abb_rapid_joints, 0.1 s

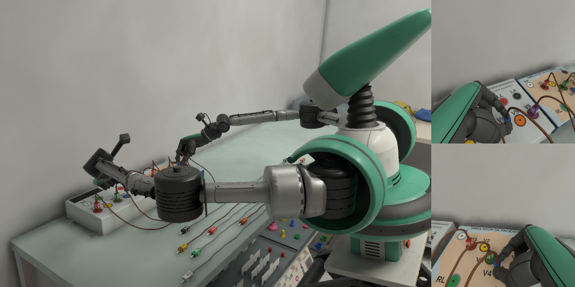R joints 98 36 -97 72 80 -33 65, 719 -96 891, 9 58 -81, 98 -18 -2, 2, tips 15 34 124, 16 57 125, 7 45 63, -10 42 56, -22 42 51. L joints 96 39 -92 53 129 -45 0, 712 183 906, -11 -61 -78, -99 16 0, 1, tips 15 -36 124, 16 -60 125, 6 -44 65, -10 -42 59, -21 -41 53. Torso joints 193. Base. Camera -110 858 1419, 54 -77 -34, -82 -58 2
T_ROB_R: MoveAbsJ [97.9,36.0,-96.6,71.7,79.9,-33.2,65.3], vmax, fine, tool0;
T_ROB_R: g_MoveTo 2.1;
T_ROB_R: Set_thumb [15.0,33.9,123.9];
T_ROB_R: Set_index [15.9,57.0,125.3];
T_ROB_R: Set_middle [6.5,45.0,62.5];
T_ROB_R: Set_ring [-10.5,42.2,55.9];
T_ROB_R: Set_little [-21.9,41.7,51.1];
T_ROB_L: MoveAbsJ [96.2,39.1,-92.4,53.3,129.0,-45.3,-0.1], vmax, fine, tool0;
T_ROB_L: g_MoveTo 1.0;
T_ROB_L: Set_thumb [14.9,-35.6,124.3];
T_ROB_L: Set_index [16.0,-59.5,125.1];
T_ROB_L: Set_middle [6.1,-43.7,65.4];
T_ROB_L: Set_ring [-10.0,-41.8,58.5];
T_ROB_L: Set_little [-21.4,-40.8,53.2];
Set_torso [193.3];
Set_base [0.0,0.0,0.0];

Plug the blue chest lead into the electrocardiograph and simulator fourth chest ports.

T_ROB_R: MoveAbsJ [97.9,35.6,-96.7,71.2,80.0,-33.7,65.1], vmax, fine, tool0;
T_ROB_R: g_MoveTo 0.0;
T_ROB_R: Set_thumb [16.2,44.3,120.8];
T_ROB_R: Set_index [17.5,46.8,121.8];
T_ROB_R: Set_ring [-10.7,42.5,55.6];
T_ROB_R: Set_little [-21.4,41.7,51.3];
T_ROB_L: MoveAbsJ [96.2,38.5,-92.8,52.5,128.5,-45.8,0.4], vmax, fine, tool0;
T_ROB_L: g_MoveTo 0.0;
T_ROB_L: Set_thumb [15.8,-41.7,122.5];
T_ROB_L: Set_index [17.0,-52.5,123.1];
T_ROB_L: Set_middle [5.9,-43.8,66.1];
T_ROB_L: Set_ring [-10.0,-41.8,59.5];
T_ROB_L: Set_little [-21.0,-40.8,53.4];
Set_base [-0.2,0.0,0.0];
